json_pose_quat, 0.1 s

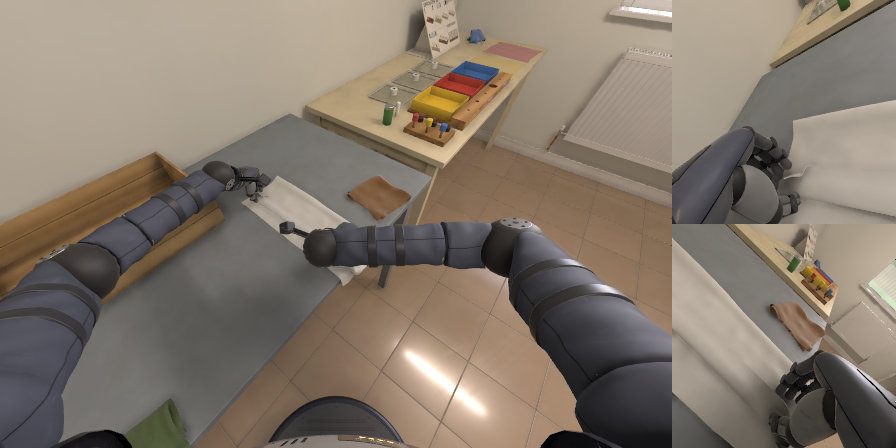R 524 -22 21, 10 -5 -99, 87 -47 11, 22, tips 15 30 124, 21 65 125, 4 68 125, -12 67 122, -28 70 110. L 737 252 27, 14 -1 -99, -99 7 -14, 26, tips 15 -26 124, 21 -68 125, 4 -67 125, -13 -68 122, -28 -70 110. Base. Head 0 50. Camera 127 0 605, 64 0 -77, 0 -100 0
{"right": {"position": [0.524, -0.022, 0.021], "rotation": [0.048, 0.858, 0.510, 0.028], "gripper": 0.022, "thumb": [0.015, 0.030, 0.124], "index": [0.021, 0.065, 0.125], "middle": [0.004, 0.068, 0.125], "ring": [-0.012, 0.067, 0.122], "little": [-0.028, 0.070, 0.110]}, "left": {"position": [0.737, 0.252, 0.027], "rotation": [0.048, -0.679, 0.731, -0.052], "gripper": 0.026, "thumb": [0.015, -0.026, 0.124], "index": [0.021, -0.068, 0.125], "middle": [0.004, -0.067, 0.125], "ring": [-0.013, -0.068, 0.122], "little": [-0.028, -0.070, 0.110]}, "base": [0.000, 0.000, 0.000], "head": [0.001, 0.873]}

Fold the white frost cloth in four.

{"right": {"position": [0.525, -0.022, 0.022], "rotation": [0.046, 0.858, 0.510, 0.024], "gripper": 0.020, "thumb": [0.015, 0.030, 0.125], "index": [0.021, 0.063, 0.125], "middle": [0.004, 0.064, 0.125], "ring": [-0.012, 0.064, 0.122], "little": [-0.028, 0.067, 0.110]}, "left": {"gripper": 0.022, "thumb": [0.015, -0.029, 0.124], "index": [0.021, -0.065, 0.125], "middle": [0.004, -0.064, 0.125], "ring": [-0.013, -0.065, 0.122], "little": [-0.028, -0.067, 0.109]}}
